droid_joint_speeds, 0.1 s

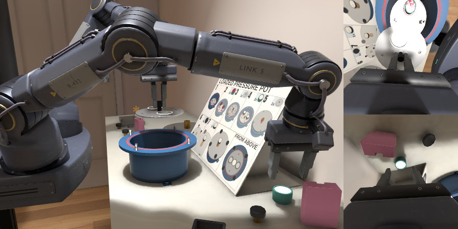R joints 26 59 13 39 -14 79 -96, 632 -390 79, 6 29 -96, -98 20 0, 57. L joints -22 39 24 91 -31 71 -30, 412 -35 186, 0 0 -100, -100 -3 0, 16. Torso joints 464. Base. Camera 288 -844 327, 19 96 -21, 98 -21 -3

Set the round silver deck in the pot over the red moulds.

[0.00, 0.00, 0.00, 0.00, 0.00, -0.01, 0.00, 0.49, -0.44, 0.40, 0.06, -0.39, -0.04, 0.11, 0.16, 0.92, 0.004, 0.000, 0.000, 0.00]
